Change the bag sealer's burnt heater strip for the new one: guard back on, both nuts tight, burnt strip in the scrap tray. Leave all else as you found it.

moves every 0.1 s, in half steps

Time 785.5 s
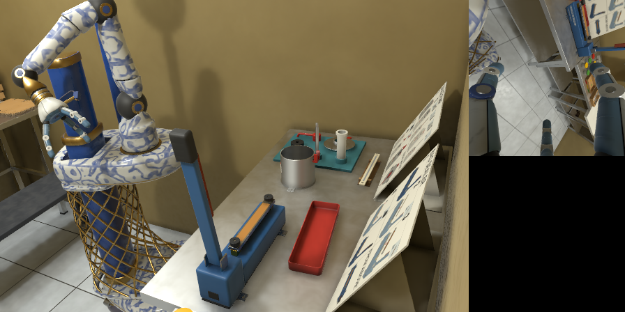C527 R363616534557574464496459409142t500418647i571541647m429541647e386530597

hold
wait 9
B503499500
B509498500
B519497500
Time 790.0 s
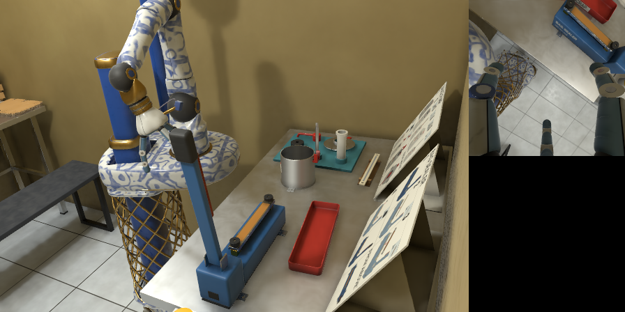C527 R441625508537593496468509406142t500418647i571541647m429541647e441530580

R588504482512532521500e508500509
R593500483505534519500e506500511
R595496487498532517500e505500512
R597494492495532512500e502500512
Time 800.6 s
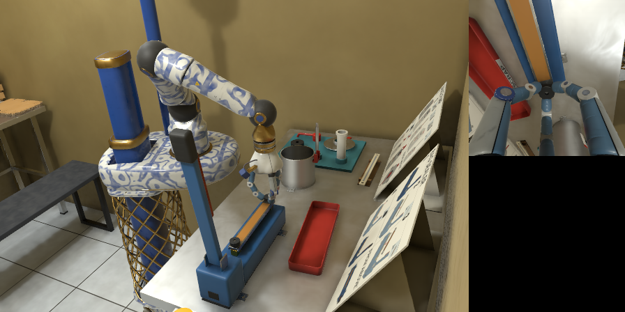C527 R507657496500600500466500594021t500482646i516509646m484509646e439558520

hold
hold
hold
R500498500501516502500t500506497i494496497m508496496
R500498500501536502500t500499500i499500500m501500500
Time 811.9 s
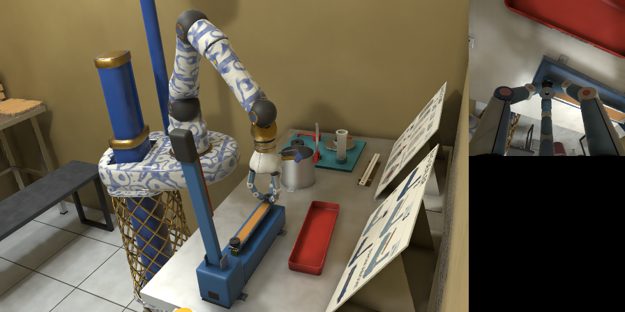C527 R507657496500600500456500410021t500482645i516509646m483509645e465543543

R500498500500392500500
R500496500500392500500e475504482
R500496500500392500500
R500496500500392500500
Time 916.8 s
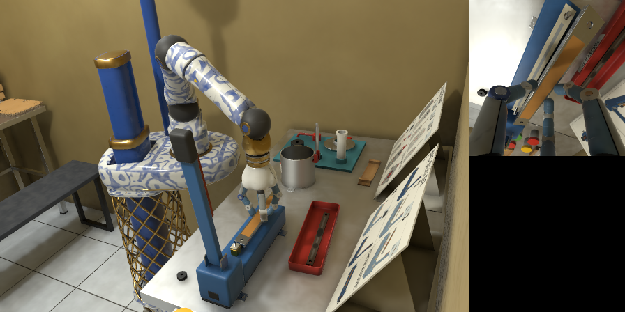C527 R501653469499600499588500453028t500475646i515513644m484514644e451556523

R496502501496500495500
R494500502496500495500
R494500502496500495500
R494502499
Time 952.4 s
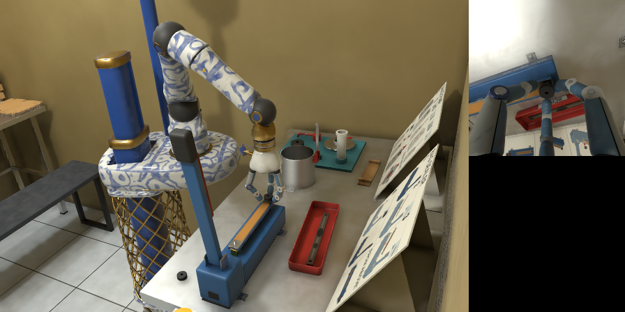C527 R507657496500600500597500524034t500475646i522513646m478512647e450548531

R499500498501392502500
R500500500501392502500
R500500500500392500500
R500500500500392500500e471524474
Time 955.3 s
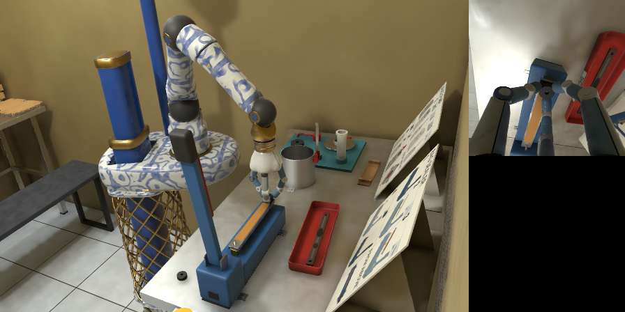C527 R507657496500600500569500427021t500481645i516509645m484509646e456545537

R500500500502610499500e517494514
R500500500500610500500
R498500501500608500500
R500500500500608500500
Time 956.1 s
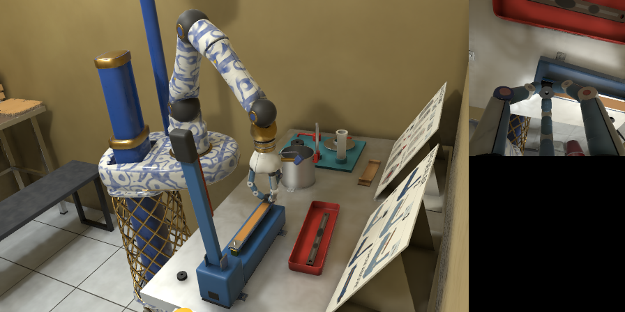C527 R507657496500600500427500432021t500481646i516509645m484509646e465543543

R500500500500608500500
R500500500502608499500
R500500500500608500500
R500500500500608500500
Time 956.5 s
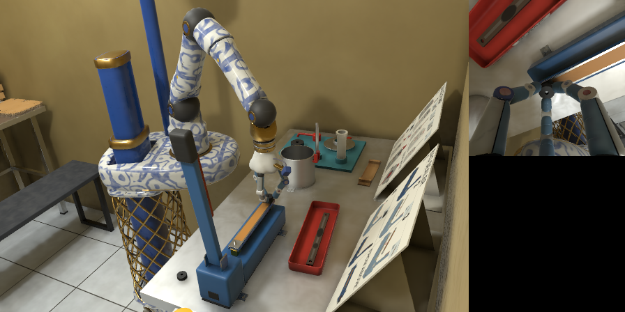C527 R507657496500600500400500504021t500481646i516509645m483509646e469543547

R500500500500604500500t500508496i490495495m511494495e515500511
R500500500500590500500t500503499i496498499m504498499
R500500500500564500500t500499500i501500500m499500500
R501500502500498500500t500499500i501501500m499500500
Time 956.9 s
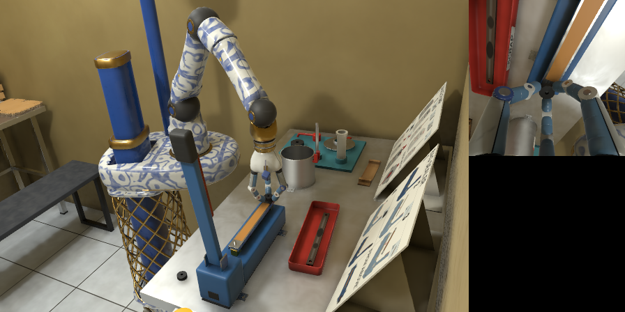C527 R507657496500600500416500555023t500480646i517509646m483510647e472543549

R500502500500432500500t500498500i501501500m499500500
R500500500498398501500t500498500i501501500m498501500
R500500500498392501500t500498500
R500498500500390500500e476500483
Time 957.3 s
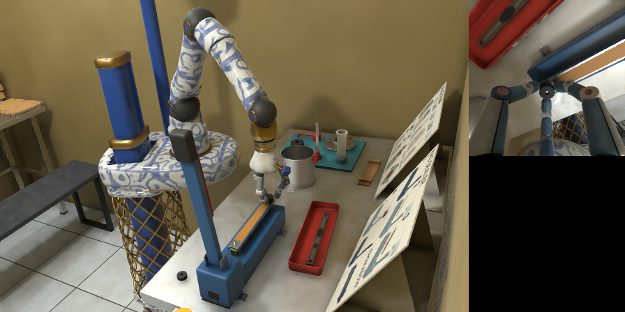C527 R507657496500600500401500488028t500478646i519511646m481510646e470543547

R500500500500392500500m498501500
R500500500500392500500t500499500i502501500
R500500500500392500500t500498501m499501500
R499498498500392500500i502501501m499501500e476502481
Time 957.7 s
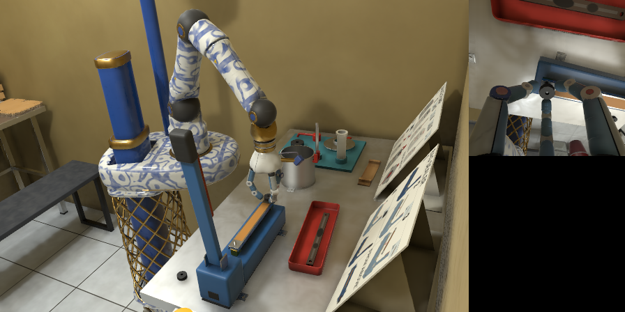C527 R507657496500600500439500421031t500476646i520512646m479511647e465543544

R499498498498392501500
R500500500498392501500
R501500502500392500500i501500500
R500498500501392502500
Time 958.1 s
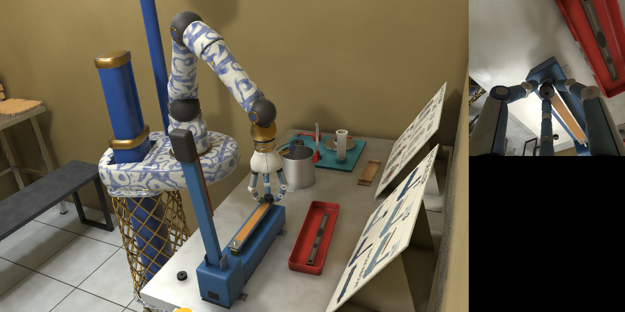C527 R507657496500600500513500401033t500475647i521512647m478512647e461544541

R499498498501392502500e475508479
R500500500500392500500
R500500500500392500500
R500500500500392500500
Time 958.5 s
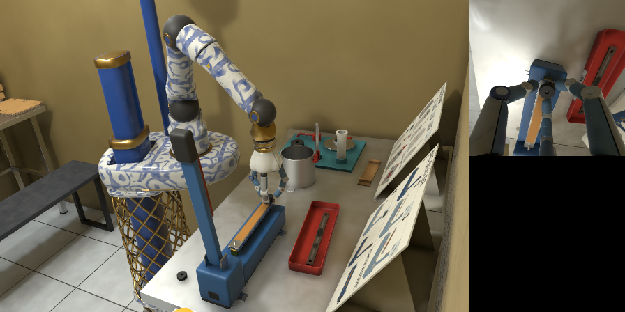C527 R507657496500600500580500440033t500475647i522512647m478512647e456545537

R500500500500392500500e474512478
R500500500498392501500
R500500500498392501500
R500500500501392502500e474516475
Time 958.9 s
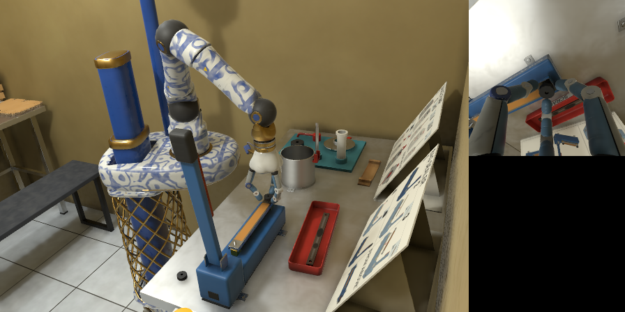C527 R507657496500600500599500514033t500475647i522512647m478512647e451547533

R500500500501392502500
R498500501500392500500
R498500501500392500500e471518474
R499500498500392500500
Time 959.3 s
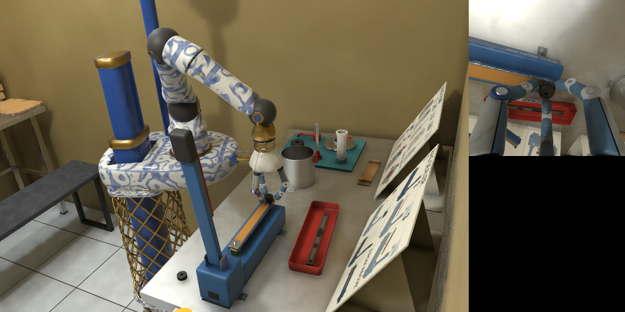C527 R507657496500600501560500580033t500475647i522512647m478512647e446551527

R500500497500392500500
R501500502498392501500e474526475
R500500503498394501500t500503500i497499500m503499500
R500500500500410500500t500506500i495498500m504498500
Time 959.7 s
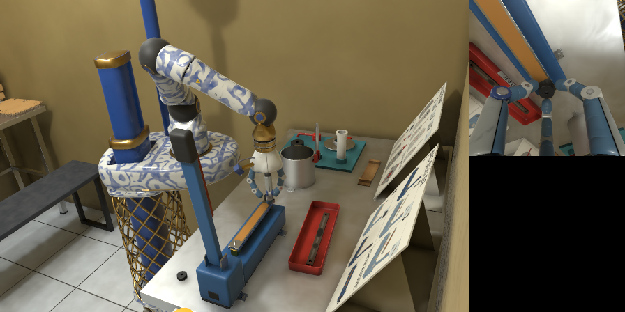C527 R507657496500600500487500599031t500477647i521512647m480512647e440556522

R500500500500430500500m504498500
R500500500500458500500t500502500i498499500m502499500
Rt500504498i495497498m506497498
Rt500509495i489494494m512494494
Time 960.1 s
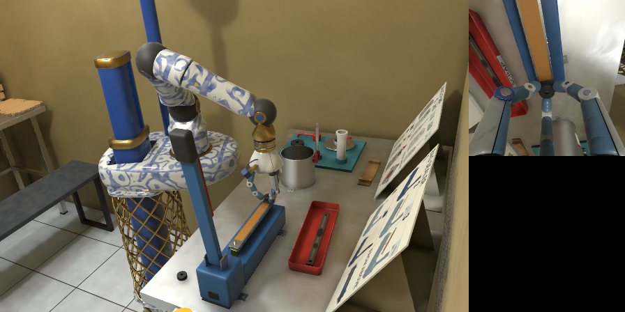C527 R507657496500600500463500593025t500480647i517510647m482510647e438559520

Rt500514493i484491491m517491491
R498500501500508500500
R498498501500544500500t500512495i486492493m515492492
R500498500500584500500
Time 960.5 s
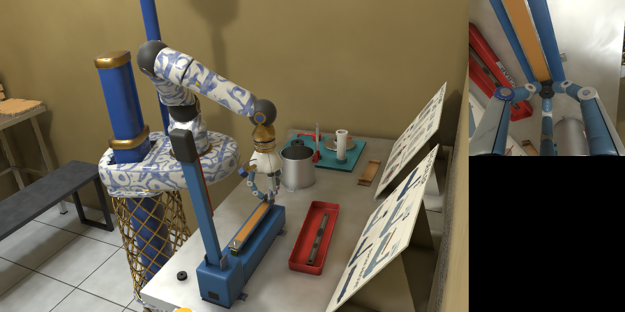C527 R507657496500600500483500599021t500482646i516509645m484510646e439558521

R500498500500606500500m514491492e523476522
R500498500500608500500
R498500501500608500500
R500498500500608500500
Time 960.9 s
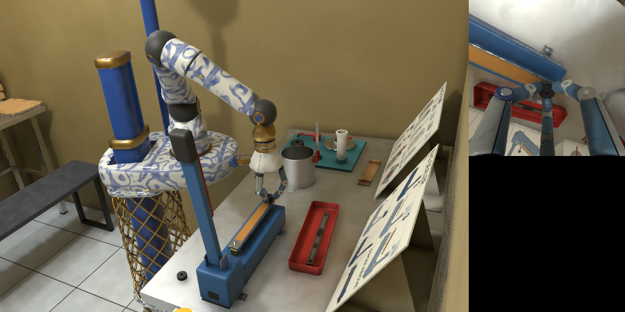C527 R507657496500600500549500587021t500482646i516509646m484510646e444552526

R500498500500608500500
R500498500500610500500e522482521
R500500500499608498500
R500500500500608497500i485493492m513489492
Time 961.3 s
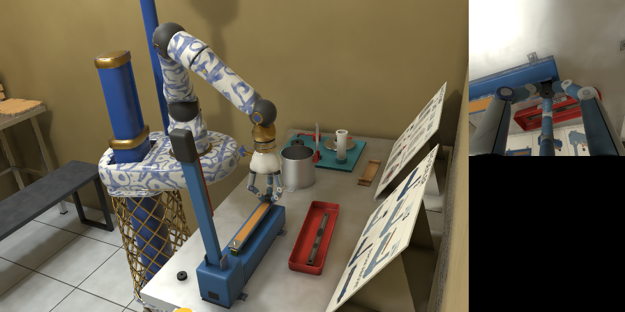C527 R507657496500600500598500517021t500482646i517509646m484510646e450548530

R500498500502608499500
R500500500500608500500
R500500500500608500500
R500500500500608500500e520492518
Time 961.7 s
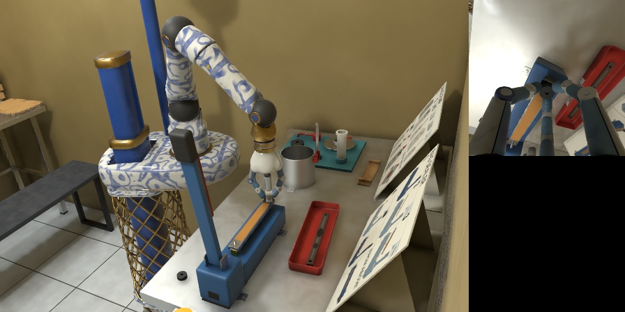C527 R507657496500600500582500442021t500482646i516509646m484510646e455546535

R500500500500610500500
R500500500499610498500
R500500500499608498500
R500500500500608500500i485494493m513489493
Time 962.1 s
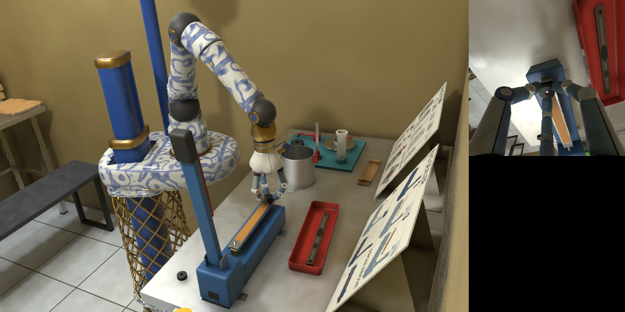C527 R507657496500600500516500401021t500482646i516509646m484510646e460544539

R500500500502608499500e516496513
R500500500502608499500
R500500500500608500500
R500500500500608500500
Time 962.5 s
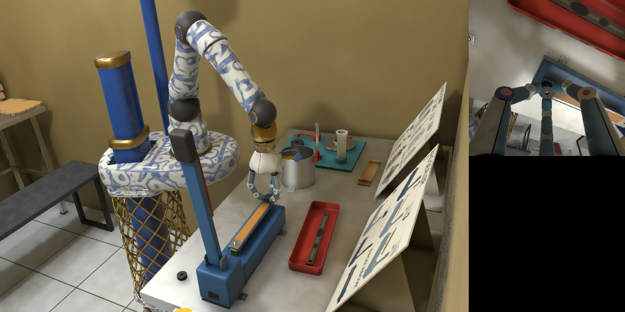C527 R507657496500600500450500413021t500482646i516509646m484509646e464543542

R500500500500608500500
R498500501500608500500
R500500500500608500500e516498513
R500500500500610500500
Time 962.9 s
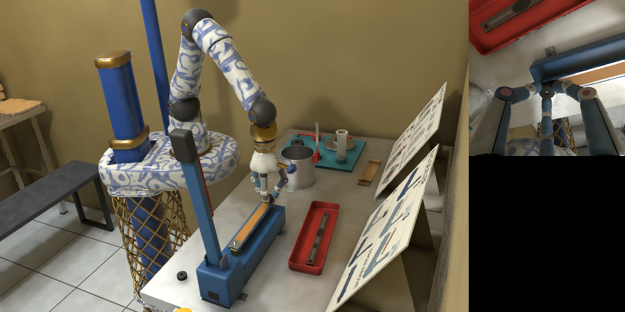C527 R507657496500600500403500474021t500482646i516509646m484509646e468543546

R498502501500610500500
R498502501500606500500t500509496i489495494m510492494
R500500500500590500500t500503499i496498499m504497499
R500500500500562500500t500499500i500501500m499500500
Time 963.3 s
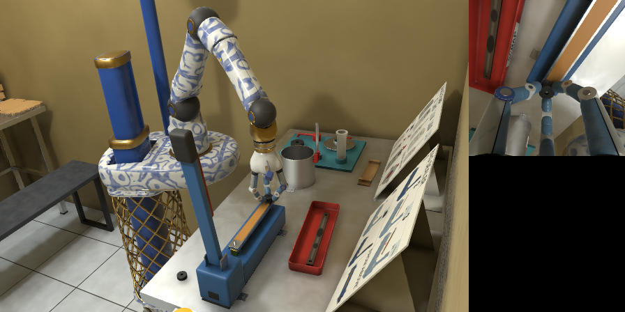C527 R507657496500600500411500546022t500481646i516509646m483509646e472543549

R500500500500498500500t500499500i501501500m499501500e495500497
R500502500498432501500t500498500i501501500m498501500e483500488
R500500500498398501500t500498500i502501500m498501500
R500500500500392500500t500497500i503501500m497502500
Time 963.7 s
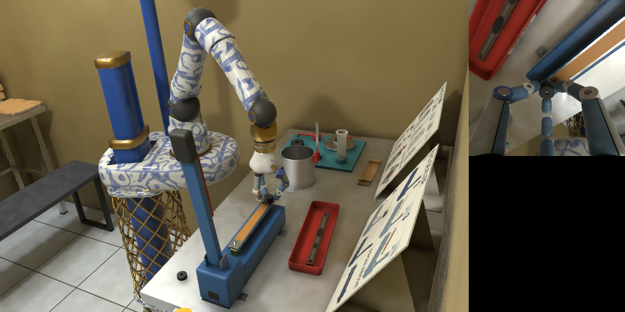C527 R507657496500600500400500507027t500478647i519511646m481511646e470543547

R500498500500392500500m498501500
R500500500500392500500t500498500
R500500500500392500500i501501500m499501500e478500482
R500500500498390501500t500499500
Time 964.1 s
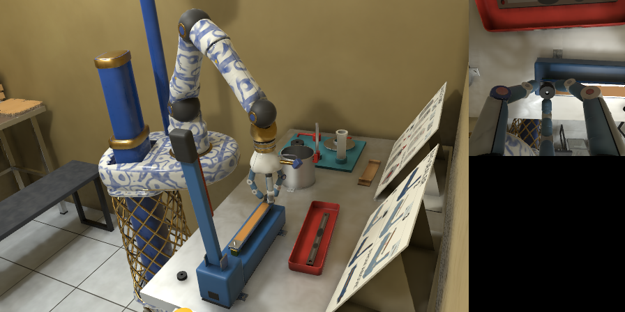C527 R507657496500600500419500442031t500476647i521512646m479512646e466543544

R499498498498392501500
R500498500500392500500t500499500i501500500
R500500500500392500500e476506481
R500500500500390500500
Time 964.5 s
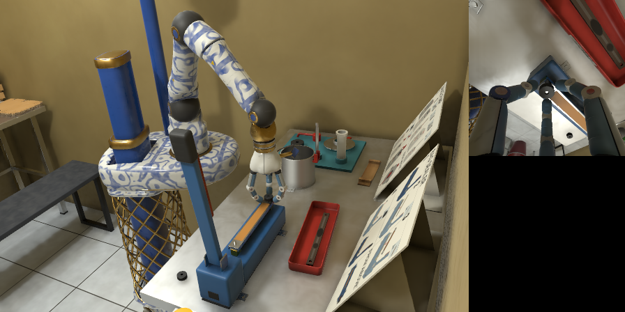C527 R507657496500600500494500400033t500475647i521512646m479512646e462544541

R500498500501392502500
R500498500501392502500
R500500500500392500500
R500500500500392500500e475508479
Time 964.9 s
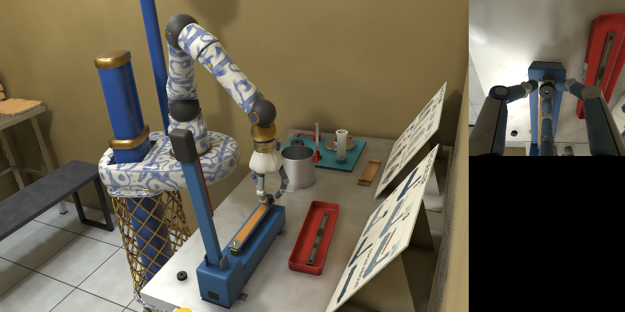C527 R507657496500600500566500425034t500475647i522512646m479512646e458545538

R500500500498392501500
R500500500498392501500
R500500500500392500500e474514478
R500500500500392500500
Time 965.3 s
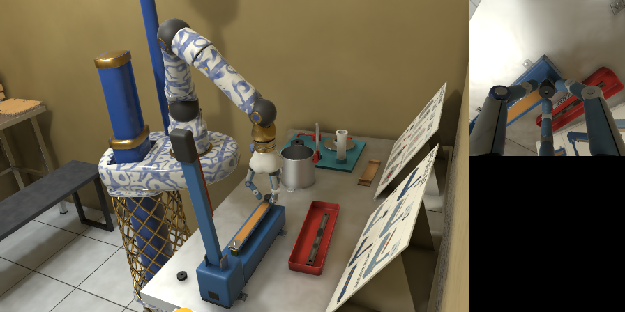C527 R507657496500600500599500485034t500475647i522512646m479512646e453547533

R500500500501392502500
R501500502500392503500
R500500500500392500500e471518474
R498500501500392500500
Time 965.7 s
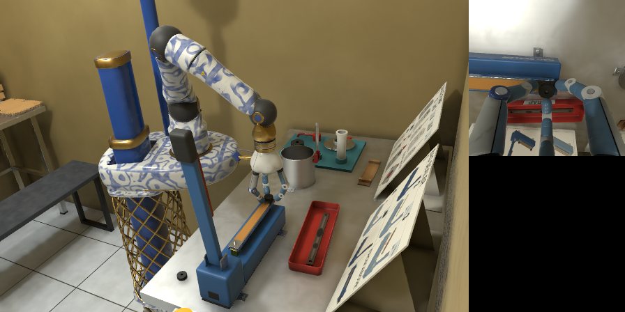C527 R507657496500600500574500567034t500475647i522512646m479512646e447550529

R497500500500392500500
R500500500500392500500e472524472
R500500500500392500500
R500500500500394500500t500503500i498499500m502499500
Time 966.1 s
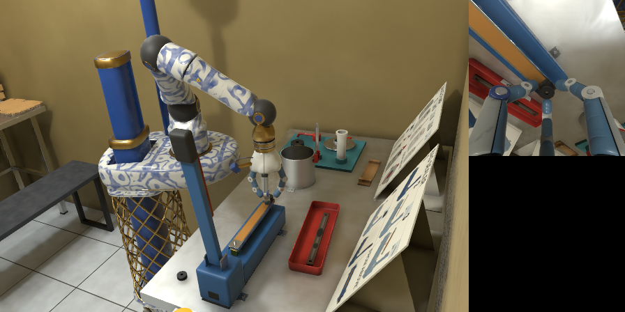C527 R507657496500600500505500600033t500475647i522512646m479512646e441555523

R501500502498408501500t500505500i496498500m504498500
R500500500498430501500t500505500e483522483
R500500500500460500500t500505500i496498500m504497500
Rt500501500i499500500m501499500
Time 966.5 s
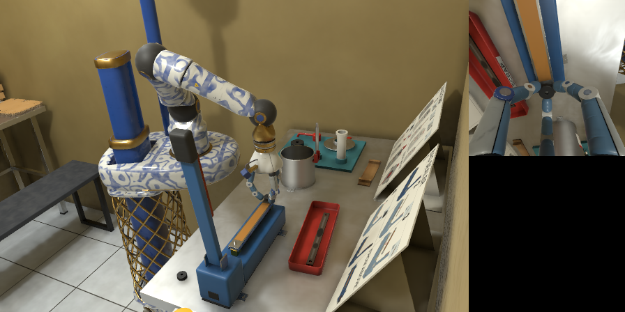C527 R507657496500600500463500593024t500480647i518510646m482511647e438559519

R500500500500498500500t500504498i495497498m506496497
Rt500506497i493496496m509495495
R500500500500508500500
R500498500500546500500t500510495i488494494m513492493
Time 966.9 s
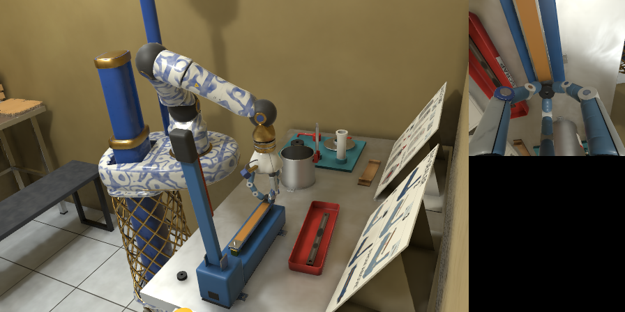C527 R507657496500600500468500595022t500481646i516509645m483510646e438559519

R500498500500586500500t500515493i482490490m519489489
R500498500500608500500t500517491i479489487m521487486
R500498500500612500500t500519490i477488485m524485484
R500498500500612500500t500521488i474487482m526483481e523476525
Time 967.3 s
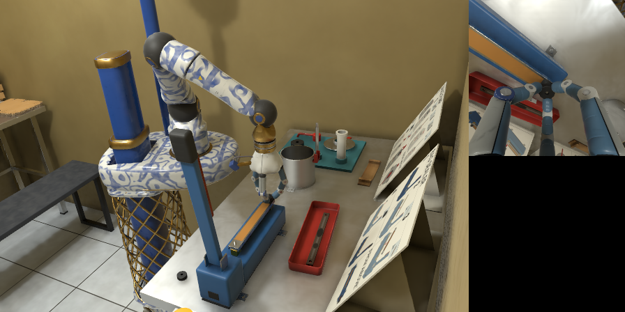C527 R507657496499600500543500590020t500482645i516508645m485510645e444553525

R500498500499614498500t500522487i473486481m527482480
R500498500499614498500
R500498500502612499500t500521488
R500498500502612499500e523484522
